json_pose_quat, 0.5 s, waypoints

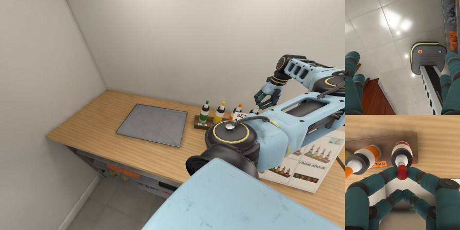R -15 -751 223, 0 0 -100, -94 -34 0, 9, tips 19 -13 131, 19 12 131, -19 5 130, -19 -5 130. L 454 341 265, 0 0 -100, 0 -100 0, 112, tips 19 66 131, 19 -66 131, -19 -66 131, -19 66 131. Base. Head -54 44. Camera 98 -68 626, 42 -58 -70, -81 -58 0
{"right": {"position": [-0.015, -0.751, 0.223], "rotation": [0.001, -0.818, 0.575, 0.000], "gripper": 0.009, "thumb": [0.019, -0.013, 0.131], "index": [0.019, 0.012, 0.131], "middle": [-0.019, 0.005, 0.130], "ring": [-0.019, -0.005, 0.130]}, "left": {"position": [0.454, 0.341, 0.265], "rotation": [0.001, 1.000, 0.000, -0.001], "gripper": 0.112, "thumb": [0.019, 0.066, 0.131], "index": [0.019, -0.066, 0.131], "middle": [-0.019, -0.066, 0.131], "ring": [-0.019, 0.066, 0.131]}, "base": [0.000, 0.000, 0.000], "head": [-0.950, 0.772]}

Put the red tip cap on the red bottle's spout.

{"right": {"position": [-0.014, -0.749, 0.219], "rotation": [-0.001, -0.818, 0.575, 0.000], "gripper": 0.000, "thumb": [0.019, -0.001, 0.126], "index": [0.019, -0.008, 0.120], "middle": [-0.019, -0.010, 0.121], "ring": [-0.019, 0.010, 0.121]}, "head": [-0.948, 0.772]}
